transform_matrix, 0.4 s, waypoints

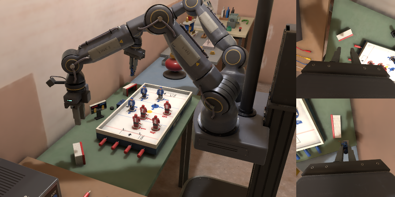R 612 -233 130, 14 -2 -99, 97 -17 14, 13. L 523 408 183, 0 0 -100, 20 -98 0, 30. Base. Camera -45 1136 746, 34 -81 -47, -92 -38 0
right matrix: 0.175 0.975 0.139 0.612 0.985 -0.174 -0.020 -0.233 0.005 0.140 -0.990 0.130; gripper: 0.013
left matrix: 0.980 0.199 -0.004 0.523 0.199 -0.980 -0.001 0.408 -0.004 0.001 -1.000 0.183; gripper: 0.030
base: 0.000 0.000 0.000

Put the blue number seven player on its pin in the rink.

right matrix: 0.684 0.727 0.061 0.529 0.729 -0.682 -0.056 -0.152 0.001 0.083 -0.997 0.169; gripper: 0.000
left matrix: 0.980 0.199 -0.003 0.523 0.199 -0.980 -0.003 0.408 -0.004 0.002 -1.000 0.183
